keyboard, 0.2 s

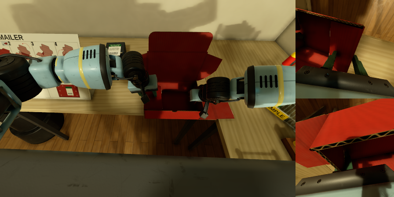R 238 512 347, 1 91 43, -100 0 2, 3. L 5 460 337, 24 96 18, -97 23 4, 49. Base. Head 2 56. Camera 1333, 0 82 57, 100 0 0

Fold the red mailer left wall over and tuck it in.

R> x1 L> d1 f14 w14 i7 q2 j7 x5
